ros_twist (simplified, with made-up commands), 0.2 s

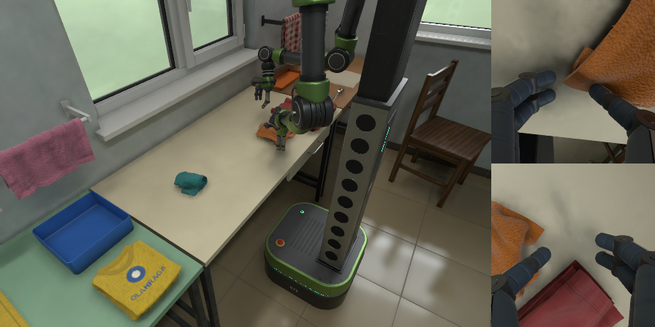R 461 -157 279, 30 0 -96, 79 -57 24, 49, tips 0 -34 146, 12 32 146, -12 32 147. L 251 -16 173, 7 -20 -98, 33 -92 21, 36, tips 0 26 144, 12 -27 146, -12 -27 146. Base. Camera -282 1031 979, 46 -64 -62, -82 -57 -3

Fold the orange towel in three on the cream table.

right_twist: {linear: {x: 0.000, y: 0.000, z: 0.000}, angular: {x: 0.00, y: 0.00, z: 0.00}}
right_gripper: {position: 0.050}
right_thumb: {thumb_x: 0.000, thumb_y: 0.000, thumb_z: 0.000}
right_index: {index_x: 0.000, index_y: 0.000, index_z: 0.000}
right_middle: {middle_x: 0.000, middle_y: 0.000, middle_z: 0.000}
left_twist: {linear: {x: -0.001, y: 0.010, z: 0.000}, angular: {x: -0.03, y: -0.01, z: 0.00}}
left_gripper: {position: 0.020}
left_thumb: {thumb_x: 0.000, thumb_y: -0.031, thumb_z: -0.010}
left_index: {index_x: 0.000, index_y: 0.026, index_z: -0.002}
left_middle: {middle_x: 0.000, middle_y: 0.026, middle_z: -0.002}
cmd_vel: {linear: {x: 0.000, y: 0.000}, angular: {z: 0.00}}
